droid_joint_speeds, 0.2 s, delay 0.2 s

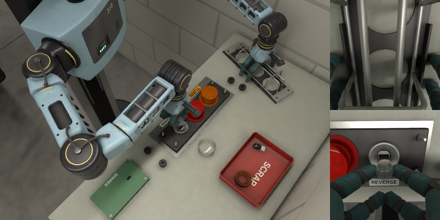R joints 86 42 -85 116 -92 94 2, 405 -115 87, -1 -1 -100, -31 -95 1, 14, tips 19 -16 131, 19 15 131, -19 6 127, -19 -6 127. L joints 85 31 -94 60 89 -82 86, 597 233 15, 0 0 -100, -55 -84 0, 107, tips 19 62 131, 19 -62 131, -19 -62 131, -19 62 131. Torso joints 677. Base. Camera 596 -530 927, -24 44 -87, 91 40 -5

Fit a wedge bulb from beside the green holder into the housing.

[0.00, 0.00, 0.00, 0.00, 0.00, 0.00, 0.00, 1.00, 0.000, 0.000, 0.000, 0.000, 0.000, 0.000, 0.000, 0.000, 0.000, 0.000, 0.000, 0.000, 0.00, 0.00, 0.00, 0.00, 0.00, 0.00, 0.00, 0.04, 0.000, 0.000, 0.000, 0.000, 0.000, 0.000, 0.000, 0.000, 0.000, 0.000, 0.000, 0.000, 0.000, 0.000, 0.000, 0.00]
